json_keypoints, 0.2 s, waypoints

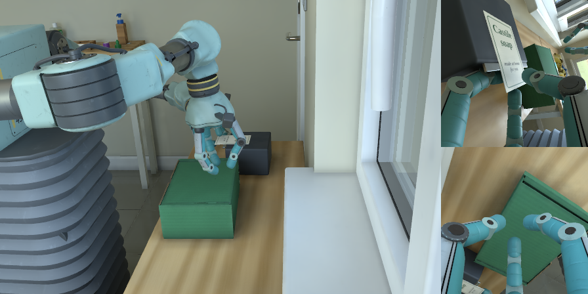R 520 -49 926, 12 1 -99, -99 -4 -12, 25, tips 0 -20 147, 18 10 147, -18 10 147. L 468 252 855, 52 -82 -26, 14 -21 97, 21, tips 0 19 147, 16 -9 147, -16 -9 147. Base. Camera 664 -863 1319, -16 90 -40, 99 14 -7
{"right": {"points": [505.8, -50.3, 1045.5, 542.5, -48.4, 929.1, 498.0, -50.3, 923.7], "thumb": [0.0, -20.4, 146.7], "index": [17.6, 10.3, 146.5], "middle": [-17.8, 10.0, 146.8]}, "left": {"points": [406.3, 350.5, 885.9, 471.1, 247.9, 875.1, 465.3, 256.7, 835.3], "thumb": [0.0, 18.7, 146.8], "index": [16.1, -9.3, 147.0], "middle": [-16.1, -9.1, 146.6]}, "base": [0.0, 0.0, 0.000]}

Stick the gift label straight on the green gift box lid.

{"right": {"points": [506.0, -50.3, 1045.4, 542.8, -48.3, 929.0, 497.8, -50.3, 923.5], "thumb": [0.0, -21.1, 146.8], "index": [17.8, 10.6, 146.7], "middle": [-17.9, 9.8, 146.6]}, "left": {"points": [407.5, 350.3, 886.3, 471.6, 248.9, 870.6, 467.2, 255.5, 840.5], "thumb": [0.0, 12.7, 146.8], "index": [11.1, -6.3, 147.0], "middle": [-12.1, -7.1, 146.6]}, "base": [0.0, -0.1, 0.000]}
